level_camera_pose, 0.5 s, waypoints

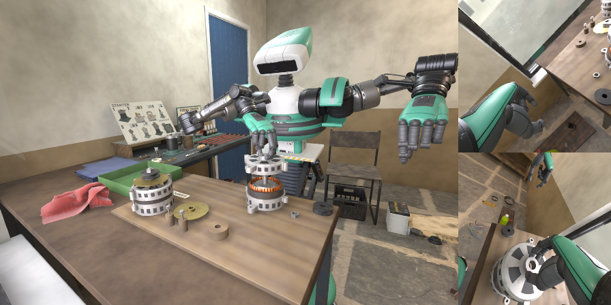R 106 188 676, 0 100 0, 52 0 -85, 27, tips 16 25 124, 24 67 126, 7 67 125, -10 43 56, -22 41 51. L 397 151 477, 1 100 0, 73 0 69, 19, tips 15 -23 124, 15 -71 125, 6 -44 74, -10 -40 66, -21 -39 60. Base. Camera 371, -1 25 97, 100 5 0
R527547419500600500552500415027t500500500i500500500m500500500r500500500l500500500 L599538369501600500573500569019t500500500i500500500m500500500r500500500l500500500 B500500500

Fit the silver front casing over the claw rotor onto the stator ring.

R527549419498600497552498415012t502526491i498486496m499488495r500499500l501499501 Lr500500499
